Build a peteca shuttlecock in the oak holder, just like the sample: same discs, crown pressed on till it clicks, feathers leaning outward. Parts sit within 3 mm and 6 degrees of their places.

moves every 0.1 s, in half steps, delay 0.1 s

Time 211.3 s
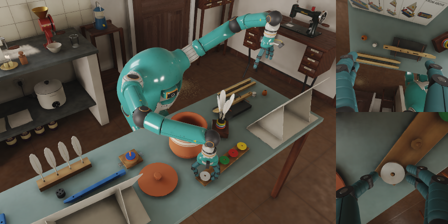C539 R549741430500600500599500487054t500464645i512535647m488535647e480680459 L636670565500600500429500430126t500575645i512426647m488426647e608644627

Rt500499500
Rt500504500i500496500m500495500
Rt500506500i500495500
Ri500495500m500494500
Rt500505500i500495500m500494500
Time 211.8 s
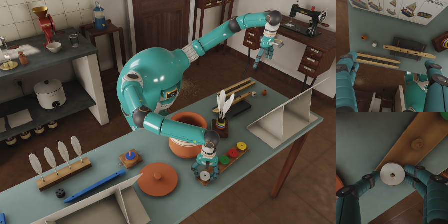C539 R549741430500600500599500487048t500468646i512532647m488532647e480680459 L636670566500600500429500430126t500575645i512426647m488426647e608644627

Rt500506500i500495500m500494500
Rt500502499i500499499m500499499
Rt500505498i500497499m500496498
Rt500509497i500494498m500493498
Rt500511497i500492498m500491498
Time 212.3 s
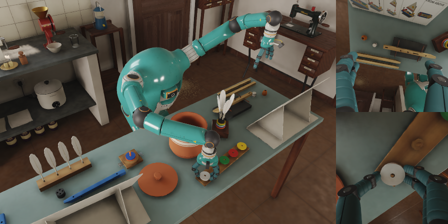C539 R549741430500600500599500487041t500471645i512530646m488529646e480680459 L636670566500600500429500430126t500575645i512426647m488426647e608644627

hold
hold
R500480500e502486502
R494460501500498500500e496472502
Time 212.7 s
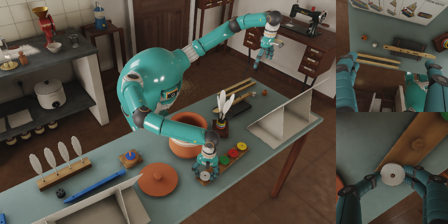C539 R549741430500600500599500487040t500472645i512529646m488528646e480680459 L636670566500600500429500430126t500575645i512426647m488426647e608644627

R470452501502494500500
R442456500506492499500
R416470500508490499500
R400484504508486499500
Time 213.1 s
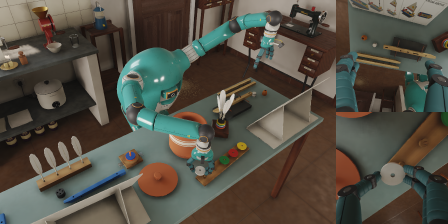C539 R541731430501600502600500491040t500472645i512529646m488528646e474675459 L636670566500600500429500430126t500575645i512426647m488426647e608644627

R392490508506486499500
R395490516504486500500
R398490530500488500500
R401490540496492500500
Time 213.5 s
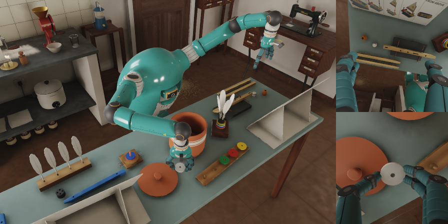C539 R518729433501600506600499502040t500472645i512529646m488528646e451673458 L636670565500600500429500430126t500575645i512426647m488426647e608644627

R402490544496494502500
R402492546498496502500
R404492545498496500500
R402492546498496500500
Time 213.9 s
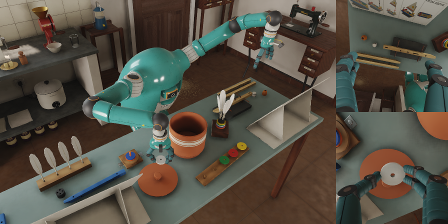C539 R496727443501600502600499506040t500472645i512529646m488528646e428671465 L636670565500600500429500430126t500575645i512426647m488426647e608644627

R402492546498496502500
R404494545
R404498545498498502500e421504572
R408504543e423512576
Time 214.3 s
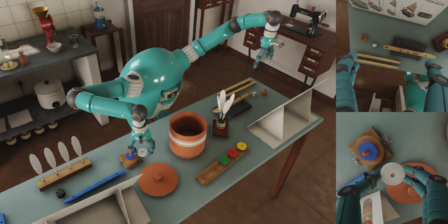C539 R477726452501600500600499508040t500472645i512529646m488528646e407669479 L636670566500600500429500430126t500575645i512426647m488426647e608644627

R431520531500498500500
R456532520
R479524510
hold
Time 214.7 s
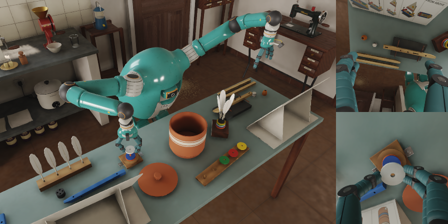C539 R461731459501600500600499510040t500472645i512529646m488528646e394671492 L636670566500600500429500430126t500575645i512426647m488426647e608644627

hold
hold
R500506500500500498500
R500510502497500494500
R500510502
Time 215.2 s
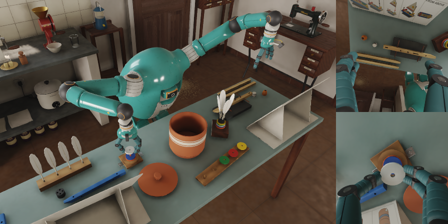C539 R461731459501600500600499510040t500472645i512529646m488528646e394671493 L636670566500600500429500430126t500575645i512426647m488426647e608644627

R500510500
R500508500
R500508500
R500508500
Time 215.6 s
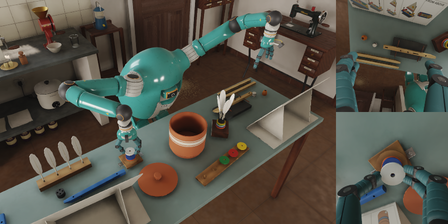C539 R461733459503600499600497510040t500472645i512529646m488528646e393671494 L636670566500600500429500430126t500575645i512426647m488426647e608644627

R500508500
hold
hold
hold
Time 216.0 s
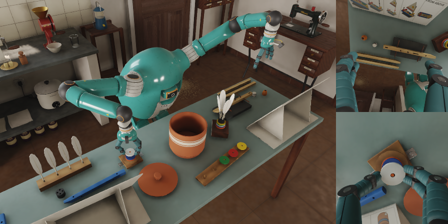C539 R461735459503600499600497510040t500472645i512529646m488528646e393670494 L636670565500600500429500430126t500575645i512426647m488426647e608644627

R500506500
R500512500
R500520500
R500522500
R500518500
